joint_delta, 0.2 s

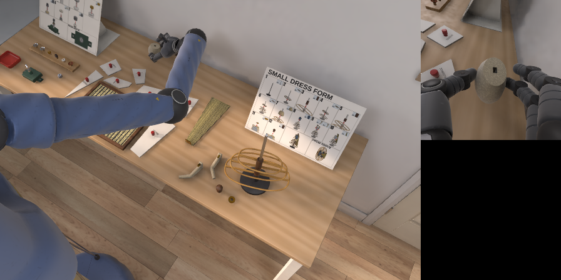R joints -19 56 36 55 -57 17 100, 523 -1022 852, 81 12 -58, 27 -95 18, 57, tips 0 -37 176, 15 50 178, -15 35 179. Torso joints 856. Base. Camera -601 -327 2087, 38 -36 -85, -69 -73 0

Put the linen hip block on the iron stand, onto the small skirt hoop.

R490559449438431609419485t500514497i500500500m500481495 B500500500
